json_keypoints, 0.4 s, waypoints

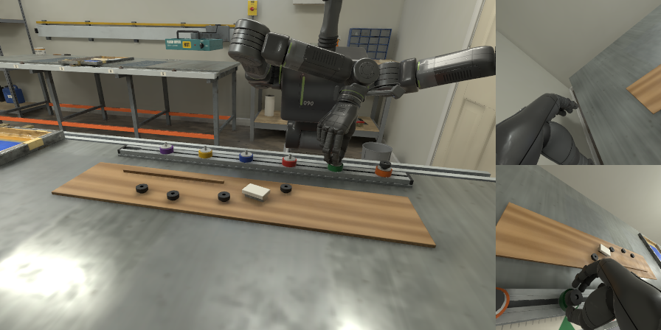R 472 44 47, 0 0 -100, 87 -50 0, 31, tips 15 23 125, 24 70 126, 7 70 126, -10 40 65, -21 39 58. L 504 383 332, 0 -1 -100, -100 0 0, 96, tips 15 12 123, 21 -106 124, 4 -106 125, -13 -107 122, -28 -104 102. Base. Camera 1186 -51 337, -89 -17 -42, -20 98 2
{"right": {"points": [472.0, 44.1, 166.9, 449.9, 57.2, 46.9, 494.4, 31.5, 46.9], "thumb": [15.4, 23.4, 124.7], "index": [23.9, 69.7, 125.5], "middle": [6.6, 69.9, 125.6], "ring": [-10.0, 40.4, 64.8], "little": [-21.1, 39.1, 58.2]}, "left": {"points": [504.1, 383.7, 452.2, 445.9, 383.1, 332.3, 561.9, 383.1, 332.2], "thumb": [15.1, 12.0, 123.1], "index": [21.1, -105.7, 124.2], "middle": [4.0, -106.2, 125.3], "ring": [-12.5, -106.9, 121.5], "little": [-28.1, -104.4, 102.2]}, "base": [0.0, 0.0, 0.000]}

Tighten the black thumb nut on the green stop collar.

{"right": {"points": [471.6, 44.2, 167.2, 447.3, 35.1, 47.2, 495.8, 52.6, 47.1], "thumb": [15.3, 23.2, 124.7], "index": [23.9, 70.3, 125.5], "ring": [-10.0, 40.5, 65.4], "little": [-21.2, 39.0, 59.7]}, "left": {"points": [503.7, 383.4, 452.8, 445.6, 382.8, 332.9, 561.6, 382.9, 332.8]}, "base": [-0.1, 0.1, 0.000]}
